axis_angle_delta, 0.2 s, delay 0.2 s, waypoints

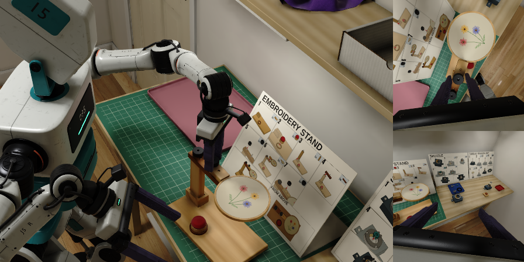R 461 -383 344, 76 7 -64, 9 -100 0, 128. L 510 -20 240, -2 2 -100, -32 -95 -1, 42. Base. Camera 621 -1086 1275, -11 75 -65, 99 14 0

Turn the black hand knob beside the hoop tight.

right position: 0.0 0.0 0.0
left position: 0.0 0.0 0.1; rotation: 0.00 -0.01 -1.00 2.0; gripper: 2.1
base: 0.0 0.0 0.0
